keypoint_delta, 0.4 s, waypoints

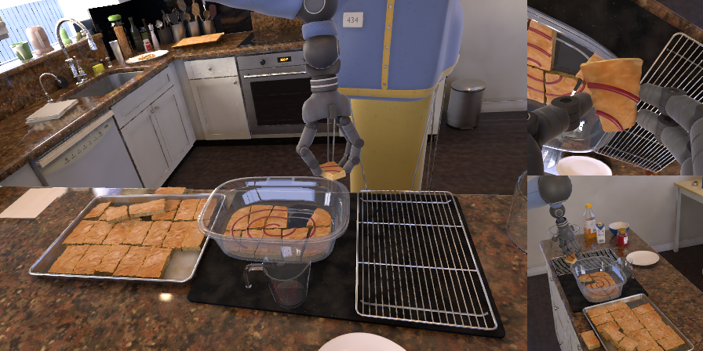R 93 455 690, 0 97 -24, 99 4 16, 47, tips 0 -35 176, 15 34 178, -15 35 178. Base. Camera 615, -9 55 83, 99 15 0

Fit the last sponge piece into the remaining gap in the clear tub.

R436514495480495514469493461t500502500i500499500m500498500 B500500500
